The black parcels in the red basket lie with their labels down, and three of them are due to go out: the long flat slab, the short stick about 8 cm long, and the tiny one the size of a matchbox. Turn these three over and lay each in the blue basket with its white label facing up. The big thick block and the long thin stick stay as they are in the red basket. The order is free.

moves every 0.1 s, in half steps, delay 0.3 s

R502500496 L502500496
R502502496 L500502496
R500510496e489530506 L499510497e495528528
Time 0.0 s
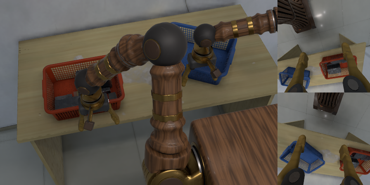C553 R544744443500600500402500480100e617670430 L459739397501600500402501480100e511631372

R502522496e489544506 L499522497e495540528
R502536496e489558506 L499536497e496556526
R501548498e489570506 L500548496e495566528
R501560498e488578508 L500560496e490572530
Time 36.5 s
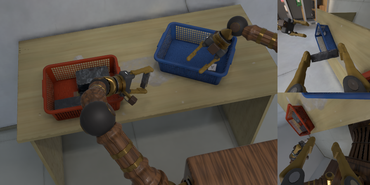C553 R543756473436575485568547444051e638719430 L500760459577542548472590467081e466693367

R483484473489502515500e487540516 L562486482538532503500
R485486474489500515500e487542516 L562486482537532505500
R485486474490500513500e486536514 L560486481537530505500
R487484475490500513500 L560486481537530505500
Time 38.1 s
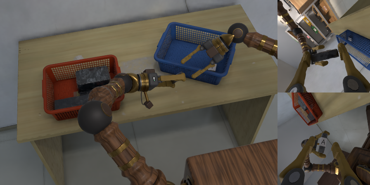C553 R536750462422557475557551436051e642729432 L528754453593526524466586538081e464698373

R464500461 L499498497
R470498468
R479498478
hold
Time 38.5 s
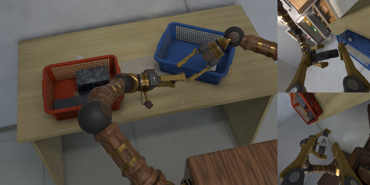C553 R531751458422557475558551436051e640728432 L528754453594526524466586538081e464698373

hold
hold
R502498496502500501465
hold
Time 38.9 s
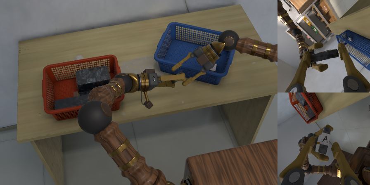C553 R526751454422557475558550436051e638726432 L527754453593526524466586538081e464699373

hold
hold
R502498496
hold
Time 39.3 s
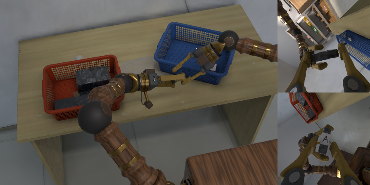C553 R526751454422557475557551436030e638726432 L527754453593526524466586538081e464699373

hold
hold
L500500496500500500519
hold
hold
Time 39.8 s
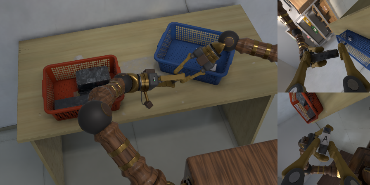C553 R526751454422557475557551436024e638726432 L527754453593526524466586538081e464698373

hold
hold
hold
R523502518503500497500 L473498476
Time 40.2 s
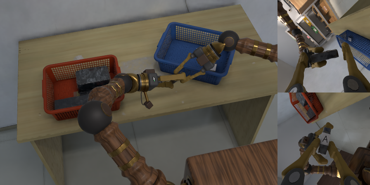C553 R526750454422557475557551436024e638726432 L527754453594526524466586538100e464699373

R541506541509500495500 L444498457502502505500
R551512560517500490500 L420500458504506517500
R546520562528500484500 L415504475507512531500
R540526564534500480500 L416506498509516541500
R538528565537500479500 L419508507509518545500
R536526565538500477500 L420506510511518546500
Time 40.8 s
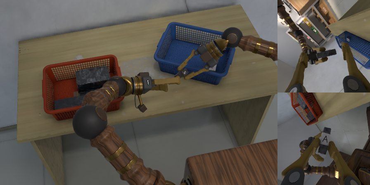C553 R531751460423560478559552438024e640727432 L520754448593528523464585539100e460698368

R536526565538498477500 L422506511511518546500e539504551
R538526565540498477500 L422506511511518546500e538508555
R538526565540498477500 L422506511509518545500e535512556
R538526565538498477500 L421508513509518545500e530518558
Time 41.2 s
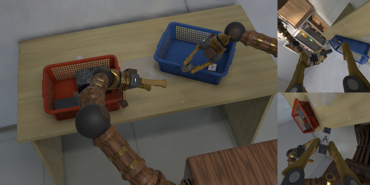C553 R538756471431571490565556449024e639724432 L506756449586548517450572547100e464695368

R538524565536498476500 L421508513509520545500
R538526565535498473500 L419510512509520545500
R540526566535498473500 L421512513508522544500
R538526565535498473500 L419514512506522544500
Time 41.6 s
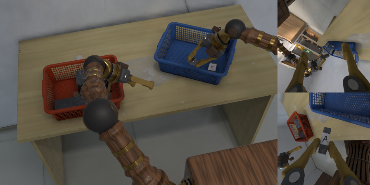C553 R544761483441580507574557463024e638722431 L493757451572568513439554557100e469693371

R538524565533498473500 L419516512504522543500
R539526564532496470500 L420518510504522543500
R540524564533498468500 L418520509502522542500
R539524562531496467500 L419522507499524543500
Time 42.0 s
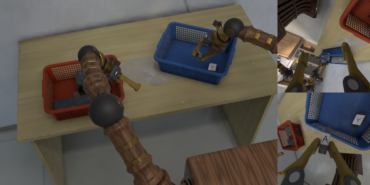C553 R550766495453586522582551476024e635721431 L479759454554584508435535567100e472694376

R539522562531496467500 L418524509498524542500
R539522562529496467500 L421526508496526542500
R539522562527498466500 L420528510496526542500
R537524561527498466500 L421530508494526541500
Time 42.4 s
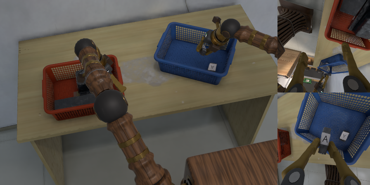C553 R557770507468587537591539486024e630721431 L465762457533594504438519576100e474697381

R537524561527496466500 L422532506492526540500
R540532560527496466500 L422532506492526540500
R539542557526496468500 L422534505489526541500
R532570543522498472500 L422534505489526541500
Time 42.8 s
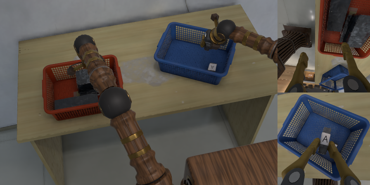C553 R563774519484585550597522493024e624722432 L451767460510599498448507585100e476703388

R523592529517498481500 L425534503490526539500
R513608510511498489500 L426534500490526539500
R507608499 L430532497491526537500
R505592489503500499500 L441528495493524534500
